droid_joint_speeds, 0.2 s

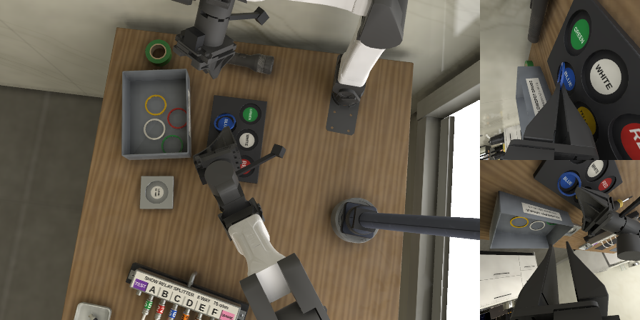R joints 0 3 93 72 54 -53, 369 -232 169, 17 58 -79, -85 49 18, 18. L joints 52 28 126 -36 83 87, 323 -146 33, 44 -77 -46, -24 40 -89, 2. Camera 254 63 947, 3 -16 -99, -98 -19 0

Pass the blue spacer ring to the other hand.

[0.00, 0.00, 0.00, 0.00, 0.00, 0.00, 0.76, 0.00, 0.05, -0.06, 0.00, -0.02, 0.02, 1.00]
